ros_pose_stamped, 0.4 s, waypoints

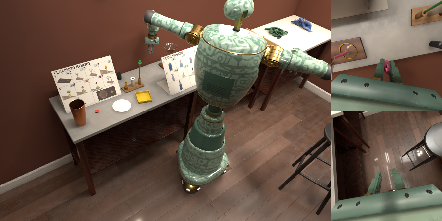R 400 -430 262, 43 -25 -87, -50 -87 0, 30. L 238 643 183, -9 2 -100, -60 80 7, 15. Base. Camera -1398 -160 1289, 67 26 -69, 41 -91 6
right_pose: {position: {x: 0.4005, y: -0.4301, z: 0.2621}, orientation: {x: 0.934, y: -0.250, z: 0.246, w: 0.067}}
right_gripper: {position: 0.0300}
left_pose: {position: {x: 0.2379, y: 0.6434, z: 0.1835}, orientation: {x: 0.318, y: -0.947, z: -0.026, w: 0.038}}
left_gripper: {position: 0.0147}
base: {forward: 0.0000, left: 0.0000, turn_left: 0.000}

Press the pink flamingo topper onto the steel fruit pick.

right_pose: {position: {x: 0.4005, y: -0.4302, z: 0.2620}, orientation: {x: 0.934, y: -0.250, z: 0.246, w: 0.067}}
left_pose: {position: {x: 0.3222, y: 0.5996, z: 0.2816}, orientation: {x: 0.522, y: -0.853, z: -0.006, w: 0.018}}
left_gripper: {position: 0.0000}
